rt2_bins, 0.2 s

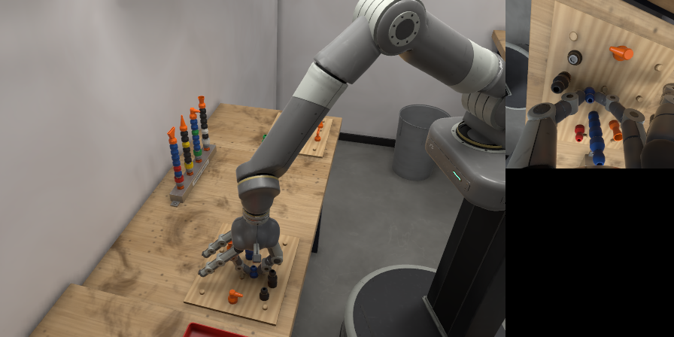R 644 102 29, 5 -1 -100, 99 -15 5, 14, tips 0 -20 176, 30 123 158, 0 17 178, -30 122 159. Base. Camera 708 776 840, -8 -80 -60, -99 12 -2

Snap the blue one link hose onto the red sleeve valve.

0 128 128 132 128 128 128 255 128 129 128 128 127 129 128 128 128 128 125 130 128 128 128
